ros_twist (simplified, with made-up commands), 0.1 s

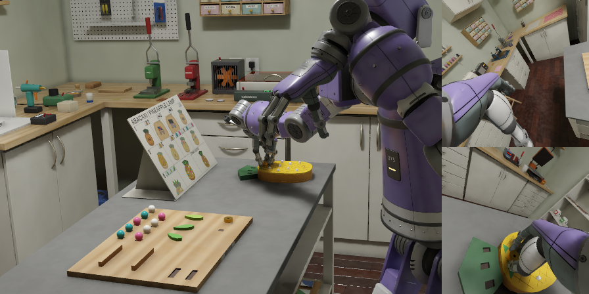R 15 -776 913, 0 -1 -100, -96 -29 0, 16, tips 14 32 124, 25 63 125, 6 63 125, -10 41 57. L 427 234 1281, 0 0 -100, -100 0 0, 96, tips 15 12 123, 21 -106 124, 4 -106 125, -13 -107 122. Base. Camera 953 1235 1569, -35 -90 -26, -93 37 -4

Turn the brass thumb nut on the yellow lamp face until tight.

right_twist: {linear: {x: -0.008, y: 0.004, z: 0.009}, angular: {x: 0.01, y: 0.02, z: -0.25}}
right_gripper: {position: 0.001}
right_thumb: {thumb_x: 0.010, thumb_y: 0.010, thumb_z: -0.001}
right_index: {index_x: 0.000, index_y: 0.000, index_z: 0.000}
right_middle: {middle_x: 0.000, middle_y: 0.000, middle_z: 0.000}
right_ring: {ring_x: 0.000, ring_y: 0.008, ring_z: -0.010}
left_twist: {linear: {x: 0.000, y: 0.000, z: 0.000}, angular: {x: 0.00, y: 0.00, z: 0.00}}
left_gripper: {position: 0.096}
left_thumb: {thumb_x: 0.000, thumb_y: 0.000, thumb_z: 0.000}
left_index: {index_x: 0.000, index_y: 0.000, index_z: 0.000}
left_middle: {middle_x: 0.000, middle_y: 0.000, middle_z: 0.000}
left_ring: {ring_x: 0.000, ring_y: 0.000, ring_z: 0.000}
cmd_vel: {linear: {x: 0.000, y: 0.000}, angular: {z: 0.00}}
